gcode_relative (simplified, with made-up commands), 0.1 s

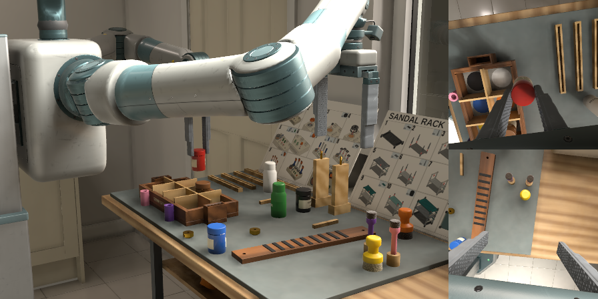R 464 -499 311, 0 0 -100, -4 -100 0, 128. L 521 198 146, 1 0 -100, 100 1 1, 42. Base. Camera -322 -1367 541, 50 84 -22, 86 -52 -1

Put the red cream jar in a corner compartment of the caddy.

T2 G91 G1 X-13.2 Y-22.0 Z3.9 A0.0 B0.0 C0.0 S36.8
